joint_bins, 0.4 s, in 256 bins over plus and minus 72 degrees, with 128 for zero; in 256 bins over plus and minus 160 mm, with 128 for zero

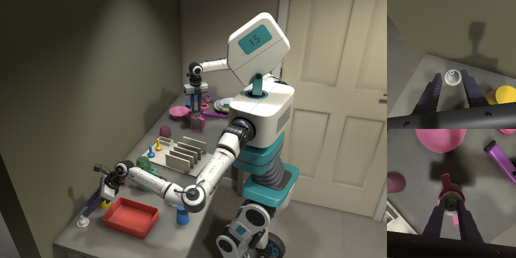R joints 100 35 -95 89 98 -91 -87, 504 -173 133, 0 0 -100, -63 -78 0, 27. L joints -1 68 12 91 41 -66 -140, 495 684 81, 52 44 -73, 65 -76 0, 44. Torso joints 353. Base. Camera -458 1311 1119, 47 -71 -53, -84 -54 -2

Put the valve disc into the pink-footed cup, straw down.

128 128 128 128 128 128 128 84 133 127 122 124 128 130 127 87 128 128 128 128
